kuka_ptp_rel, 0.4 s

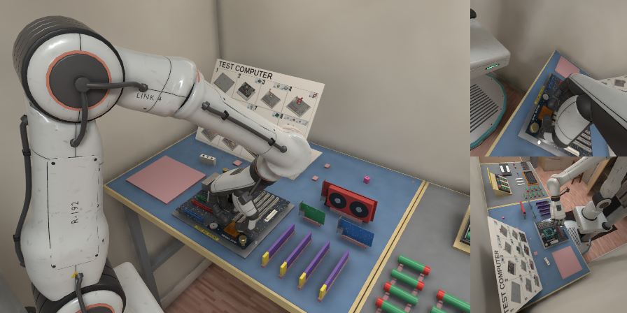R joints 4 8 124 14 78 -148, 424 89 35, -2 -4 -100, -22 98 -4, 8, tips 24 45 155, 25 88 156, 9 61 102, -14 57 88, -31 55 80. Torso joints 406. Base. Camera 65 -424 667, 49 67 -56, 79 -61 -4

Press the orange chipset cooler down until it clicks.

PTP_REL {A1 0.07, A2 -0.48, A3 -0.22, A4 -0.47, A5 0.74, A6 0.14}
GRIP(7.9)
SET_middle({middle_x 0.1, middle_y 0.3, middle_z 1.6})
SET_ring({ring_x 0.1, ring_y -0.2, ring_z 3.0})
SET_little({little_x 0.5, little_y 0.0, little_z 1.6})
